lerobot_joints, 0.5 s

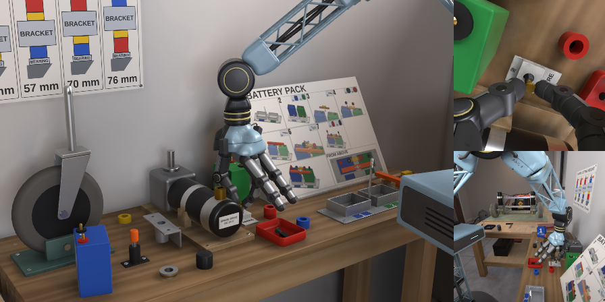R joints 7 56 51 103 -54 53 -144, 628 310 811, -5 -3 -100, -82 -56 6, 8, tips 0 -16 176, 30 120 161, 0 16 178, -30 123 158. Torso joints 468. Camera -509 786 1286, 89 -35 -28, -36 -93 1
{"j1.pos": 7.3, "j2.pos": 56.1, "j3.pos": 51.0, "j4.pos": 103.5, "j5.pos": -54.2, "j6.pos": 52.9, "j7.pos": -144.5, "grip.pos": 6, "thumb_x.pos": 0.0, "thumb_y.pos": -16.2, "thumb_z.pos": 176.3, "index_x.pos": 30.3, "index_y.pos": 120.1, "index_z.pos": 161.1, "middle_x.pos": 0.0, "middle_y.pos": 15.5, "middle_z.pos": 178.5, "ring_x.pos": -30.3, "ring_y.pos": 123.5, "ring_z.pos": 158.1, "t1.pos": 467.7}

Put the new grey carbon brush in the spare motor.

{"j1.pos": 10.1, "j2.pos": 51.3, "j3.pos": 56.1, "j4.pos": 103.2, "j5.pos": -49.6, "j6.pos": 58.2, "j7.pos": -147.0, "grip.pos": 0, "thumb_x.pos": 0.0, "thumb_y.pos": -9.8, "thumb_z.pos": 173.3, "index_x.pos": 30.3, "index_y.pos": 106.3, "index_z.pos": 170.8, "middle_x.pos": 0.0, "middle_y.pos": 5.6, "middle_z.pos": 174.4, "ring_x.pos": -30.3, "ring_y.pos": 108.1, "ring_z.pos": 169.5, "t1.pos": 467.9}
